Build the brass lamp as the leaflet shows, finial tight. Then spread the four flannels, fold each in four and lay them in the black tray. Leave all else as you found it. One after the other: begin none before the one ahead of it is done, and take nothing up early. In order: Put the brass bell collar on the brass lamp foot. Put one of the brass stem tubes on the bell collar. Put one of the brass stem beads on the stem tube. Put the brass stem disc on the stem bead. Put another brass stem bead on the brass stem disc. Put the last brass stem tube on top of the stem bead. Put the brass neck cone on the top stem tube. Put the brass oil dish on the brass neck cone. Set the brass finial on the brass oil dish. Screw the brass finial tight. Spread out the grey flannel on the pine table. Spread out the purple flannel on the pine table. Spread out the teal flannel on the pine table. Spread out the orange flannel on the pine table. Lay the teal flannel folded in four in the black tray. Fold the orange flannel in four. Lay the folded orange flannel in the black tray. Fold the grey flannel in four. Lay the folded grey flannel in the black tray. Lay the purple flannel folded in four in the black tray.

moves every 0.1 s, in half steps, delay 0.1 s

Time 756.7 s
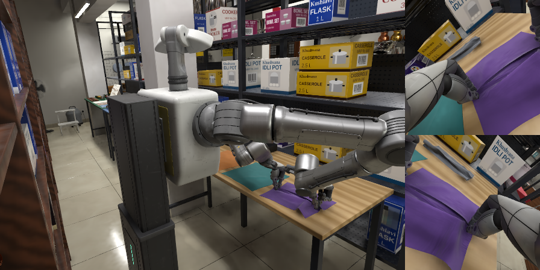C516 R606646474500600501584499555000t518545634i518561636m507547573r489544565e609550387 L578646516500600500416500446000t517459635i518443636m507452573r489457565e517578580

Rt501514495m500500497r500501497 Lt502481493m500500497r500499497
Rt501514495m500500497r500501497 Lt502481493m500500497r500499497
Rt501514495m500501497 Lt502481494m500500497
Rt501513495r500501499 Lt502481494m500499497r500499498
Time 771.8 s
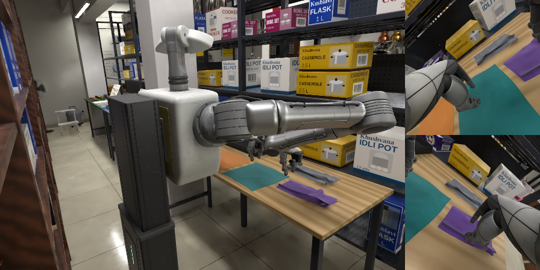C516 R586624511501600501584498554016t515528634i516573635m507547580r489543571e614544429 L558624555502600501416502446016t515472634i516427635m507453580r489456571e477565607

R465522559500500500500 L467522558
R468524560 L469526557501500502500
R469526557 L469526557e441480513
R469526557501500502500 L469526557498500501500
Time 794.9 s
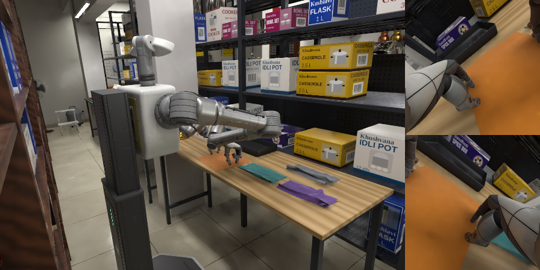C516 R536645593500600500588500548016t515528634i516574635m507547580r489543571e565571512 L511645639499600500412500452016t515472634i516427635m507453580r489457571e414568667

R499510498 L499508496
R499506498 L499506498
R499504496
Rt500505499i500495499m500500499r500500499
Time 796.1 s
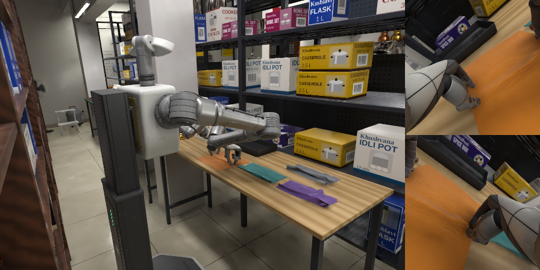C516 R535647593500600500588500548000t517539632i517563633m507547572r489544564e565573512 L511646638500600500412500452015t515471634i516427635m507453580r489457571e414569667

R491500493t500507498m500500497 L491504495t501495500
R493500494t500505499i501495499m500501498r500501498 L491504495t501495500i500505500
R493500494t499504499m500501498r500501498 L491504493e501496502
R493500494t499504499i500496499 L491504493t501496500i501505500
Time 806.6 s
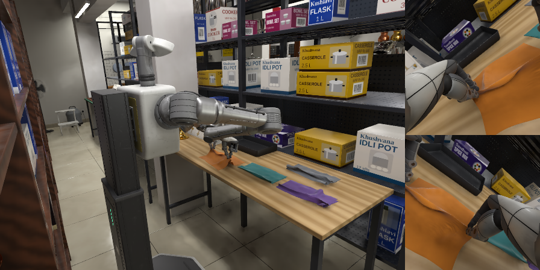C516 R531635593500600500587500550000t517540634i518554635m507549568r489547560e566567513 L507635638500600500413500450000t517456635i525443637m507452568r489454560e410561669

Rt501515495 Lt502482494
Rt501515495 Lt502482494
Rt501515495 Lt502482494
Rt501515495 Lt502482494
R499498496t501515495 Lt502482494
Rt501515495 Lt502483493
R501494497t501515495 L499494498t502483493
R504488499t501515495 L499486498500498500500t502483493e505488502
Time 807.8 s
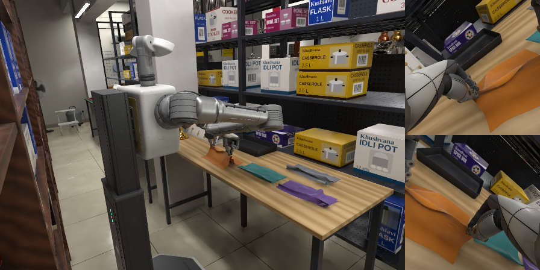C516 R534628594500600500586500552000t517540634i518554635m507549568r489547560e567562512 L508628639500600500414500448000t517456635i525442637m507452568r489454560e411556669

R512462504500496500500t501515495 L503458501500496500500t502482494
R512462504t501514495 L503462503500496500500t502482494
R513464506500498500500t501514495 L509464505t502483493
R519468510500498500500t501514495 L514468507502498499500t502483493
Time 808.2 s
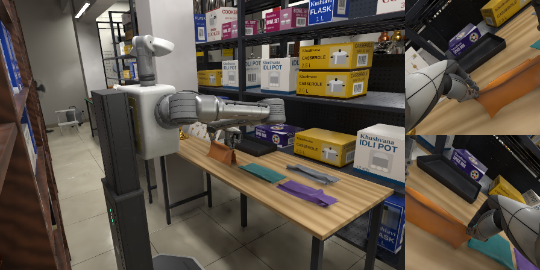C516 R537620595500600500585500553000t517540634i518554635m507549568r489547560e569556512 L509620640500600500416500446000t517456635i525442637m507452568r489454560e411552670

R524472512t501514495 L519472510t502483493
R525476514t501514495 L525476514t502482494
R527480515t501514495 L527480515t502482494
R528480517t501514495e504478499 L527480515500500500500t502482494
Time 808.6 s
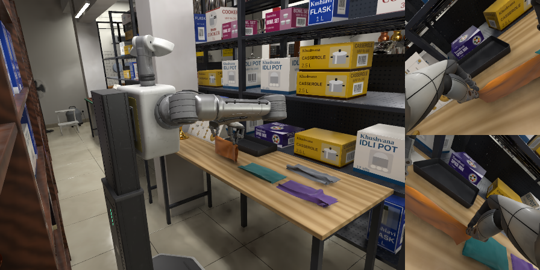C516 R542615599500600500584500554000t517540634i518554635m507549568r489547560e570552511 L514615643500600500416500446000t517456635i525442637m507452568r489454560e414549670

R528480517t501514495 L528480517t502482494e526488500
R530482516t501514495 L530482516t502482494e526486500
R530484516502500499500t501514495 L530486516t502482494
R530492516503500497500t501514495 L530492516501500497500t502483493
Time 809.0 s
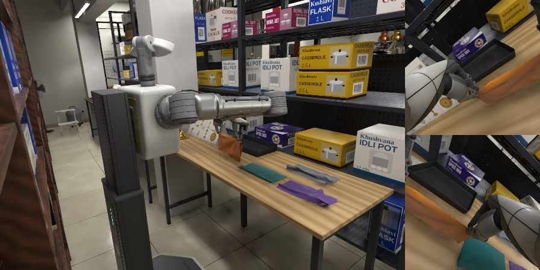C516 R549612603500600500584500554000t517540634i518554635m507549568r489547560e570548511 L521612647500600500416500446000t517456635i525442637m507452568r489454560e419547670

R533498517t501514495 L531496518503500497500t502483493
R531502518503500497500t501514495 L529502519503500497500t502483493
R528504517t501514495 L526504516503500497500t502482494
R521504511503500497500t501514495 L520502512t502482494
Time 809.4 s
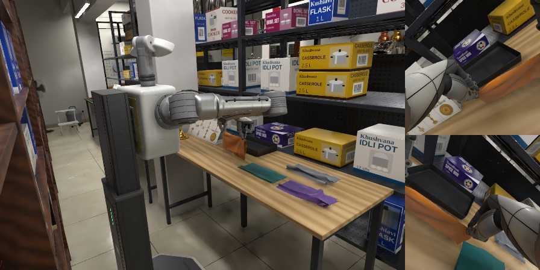C516 R556612608502600501584498554000t517540634i518555635m507549568r489547560e570549512 L528613652502600501416502446000t517456635i524443637m507452568r489454560e422548670

R513500506t501514495 L513500506501500497500t502482494
R504498500t501514495 Lt502482494
Rt501514495 L501498497t502482494
Rt501514495 Lt502483494
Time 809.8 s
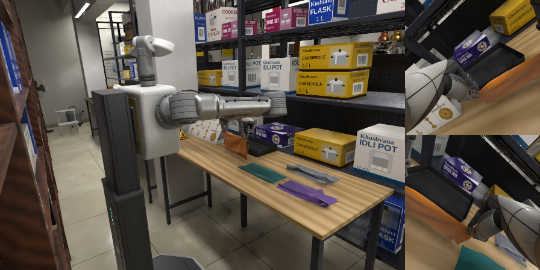C516 R558613609503600502584496554000t517540634i518555635m507549568r489547560e570549512 L530613653503600502416503446000t517456635i525442637m507452568r489454560e423549670

Rt501514495 Lt502483493
Rt501514495 Lt502483493
Rt501514495 Lt502483493
Rt501514495 Lt502482494
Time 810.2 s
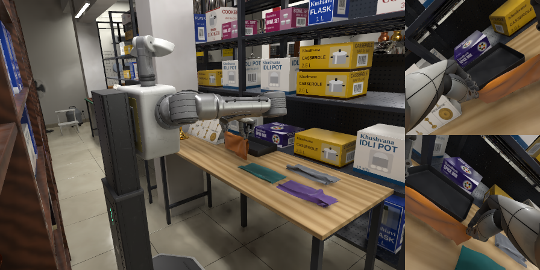C516 R558613609503600502584496554000t517540634i518555635m507549568r489547560e570549512 L530613653503600502416503446000t517456635i524443637m507452568r489454560e424549670

Rt501514495 Lt502482494
Rt501514495 Lt502482494
Rt501514495 Lt502482494
Rt501514495 Lt502482494
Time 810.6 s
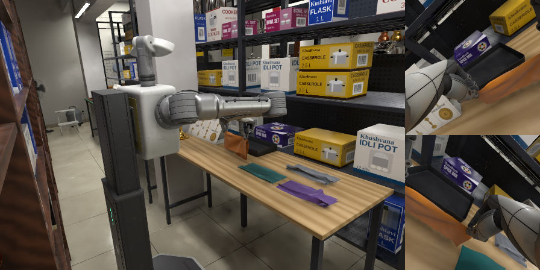C516 R558613609503600502584496554000t517540634i518555635m507549568r489547560e570549512 L530613653503600502416503446000t517456635i525442637m507452568r489454560e424549670

Rt501514495 Lt502482494
Rt501514495 Lt502483493
Rt501514495 Lt502483493
Rt501514495 Lt502483493
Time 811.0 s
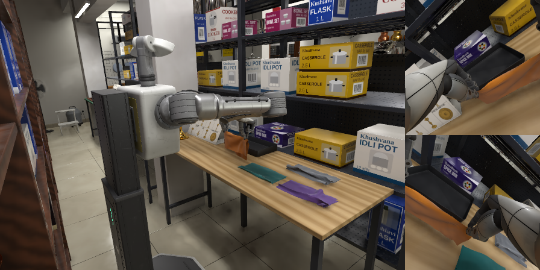C516 R558613609503600502584496554000t517540634i518555635m507549568r489547560e570549512 L530613653503600502416503446000t517456635i525443637m507452568r489454560e423549670

Rt501514495 Lt502482494
Rt501514495 Lt502482494
Rt501514495 Lt502482494
Rt501514495 Lt502482494
Rt501514495 Lt502482494
R499504498t501514495 L499502496t502483494
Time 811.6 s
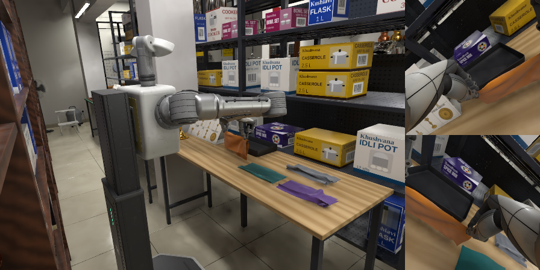C516 R558613609503600502584496554000t517540634i518555635m507549568r489547560e570549512 L530613653503600502416503446000t517456635i525442637m507452568r489454560e423549670

R497510499t501514495 L498510494501500497500t502483493
R495518498503500497500t501514495 L500518494503500497500t502483493
R493524498504500494500t501514495 L497524493504500494500t502483493
R491526495505498491500t501514495 L494528491506500493500t502482494
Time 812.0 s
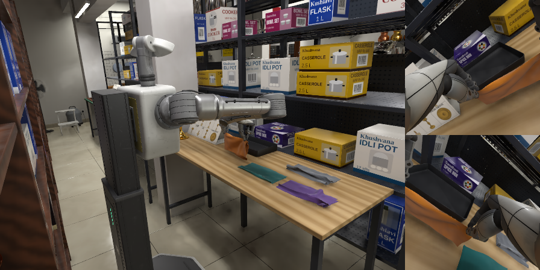C516 R557617609505600504584494554000t517540634i518555635m507549568r489547560e569553513 L529617652505600504416507446000t517456635i524443637m507452568r489454560e423553670

R491526493505500491500t501514495e496520501 L492526490505500491500t502482494
R487526490505500491500t501514495e496520501 L487524488505500491500t502482494
R484524487505500491500t501514495e496526500 L484524487505500491500t502482494
R481524486506500493500t501514495e496526500 L481524486505500491500t502482494
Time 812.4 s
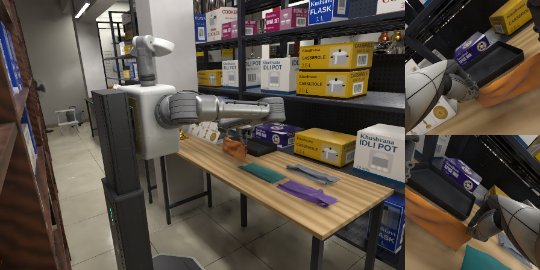C516 R555623608512599507583486554000t517540634i518555635m507549568r489547560e568558513 L527623651512599508417514446000t517456635i525442637m507452568r489454560e420559669

R480522487506500493500t501514495e494524502 L481520486505500491500t502483494
R479520485505500491500t501514495e494524502 L481520486505500491500t502483493
R481520484505500491500t501514495e494522502 L481520484505500491500t502483493
R481520484505500491500t501514496 L479522485505500491500t502483494
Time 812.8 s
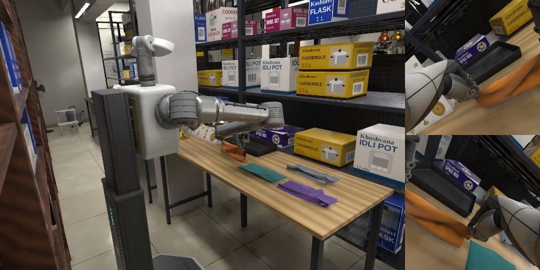C516 R551628605518598511582479553000t517541634i518554635m507549568r489547560e567562513 L523628648518598511418521447000t517456635i525442637m507452568r489454560e415565668

R479522485505500491500t501514496 L479522485506500493500t502482494
R479522485505500491500t501514495 L479520485506500493500t502482494
R481520486506500493500t501513495 L481520486505500491500t502483494e486524493
R481520486506500493500t501512496 L481520486505500491500t502483494e486522493
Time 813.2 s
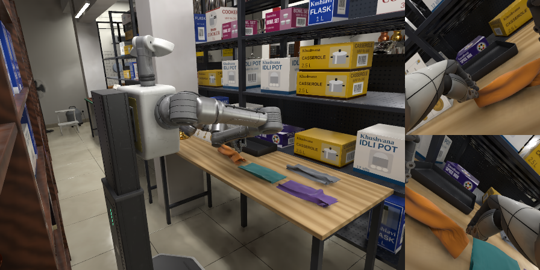C516 R547632603524596516581472552000t517542634i518553635m507549568r489547560e566568513 L519632646524596515419528448000t517456635i525442637m507452568r489454560e411570667

R479522485505500491500t501512496 L479522485505500491500t502483494e484524491
R479522485505500491500t501512496 L479522485505500491500t502483494
R479522485505500491500t501512496 L479522485505500491500t502483494
R481520486505500491500t501512496 L481520484505500491500t502483494
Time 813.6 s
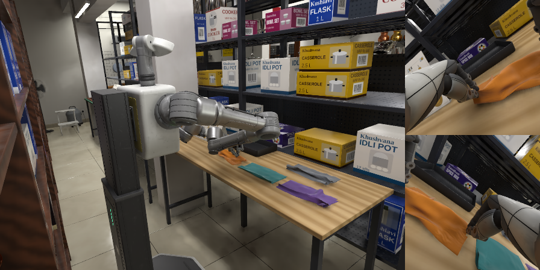C516 R543637600530593520578464551000t517542634i518553635m507549568r489547560e563574514 L515637643530594519421535449000t517456635i525442637m507452568r489454560e407576664

R481520484503500492500t501511497i502489496m500500499r500500499 L481520484506500493500t502483494
R479518485504500494500t500501499i500498499m500501499e488520509 L479518485506500493500t502483494
R478516483506500493500i500499499m500500502r500499501e488518509 L477514485505500491500t502483494
R476512482505500491500t500503499m500499504r500499504 L476512484503500492500t502483494
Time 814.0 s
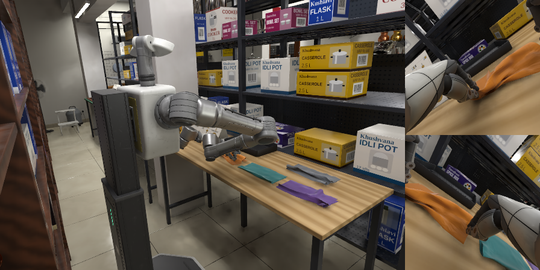C516 R538642597535591523576458549000t517539634i519552634m507549567r489547560e561579515 L511641640535591523424542451000t517456635i525442637m507452568r489454560e403581662

R474510482503500492500t501506499m500499505r500498504 L476510482504500494500t502483494
R479508485504500494500t501506499i500501500m500499503r500499503 L478508483504500494500t502483494
R487506488m500500502r500499502 L484506487502500495500t502483494
R491504493501500497500t501505498 L493504492501500497500t502483494
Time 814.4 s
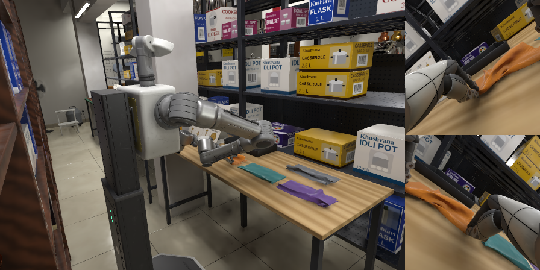C516 R534643595539589525574454548000t517539634i519552634m507548572r489545564e559583515 L506644637539589525426547452000t517456635i525442637m507452568r489454560e399585660

R496500495m500500501r500500501 L499500496t502483494
Lt502483494
Lt502483494
Rt501504499i501501500 Lt502483494
Ri501502500 Lt502483494
Rt500501499i499506501m500500502r500500501 Lt501489495i496514494m500500502r500500502
R499496498t499492500i498517503m500499504r500499504 L499496496t499503498i494500498m500501506r500501506
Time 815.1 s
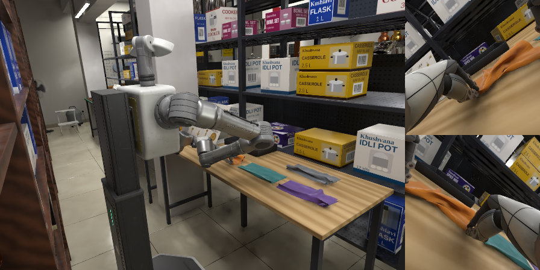C516 R534644594540588525574453548000t517539634i519552635m507548574r489545565e558584515 L506644637539588525426547452000t517456635i524442637m507452568r489454560e399585660

Rt498485500i498519501m500500506r500499506 Lt498515499i494486499m500503509r501504508
Rt498486500i498521500m500500505r500499505 Lt498517499i496482499m500502509r500503508
Ri499515499 L499498498t498515500i497483500m499500507r500501506
Ri499509499 Lt499507500i498493500m500500502
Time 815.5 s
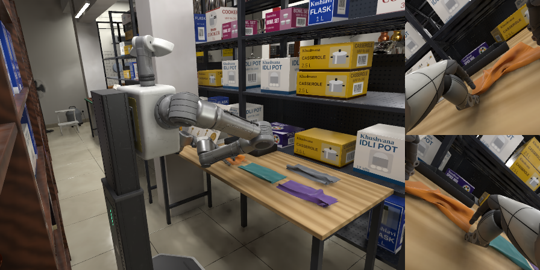C516 R534643594540588525574453548019t514525634i517574636m507547580r489543571e558583515 L506644637539588525426547452016t515472634i517426635m507454579r489457570e399585660

Rt500500501i499503500 Lm500499502
hold
R499498496t500501500 L499496496
R499496496t500501500 Lt500499500e506494504
R497496497 L497496497
